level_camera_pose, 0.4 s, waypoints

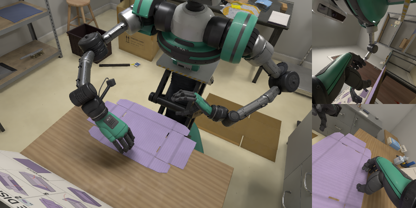R -74 651 463, 7 99 12, 84 0 -54, 50, tips 15 14 124, 21 79 125, 4 79 125, -12 80 122, -28 82 109. L 133 632 629, -93 37 -4, 35 81 -47, 49, tips 15 -15 125, 21 -79 125, 4 -79 125, -12 -80 122, -27 -82 109. Base. Camera 688, 5 71 71, 100 -8 0
R481663366507599512584500446050t500500500i500500500m500500500r500500500l500500500 L533658407407537496535581453049t500500500i500500500m500500500r500500500l500500500 B500500500

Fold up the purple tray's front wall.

R481665365507599512584500446050 L534663407407537496535581453049
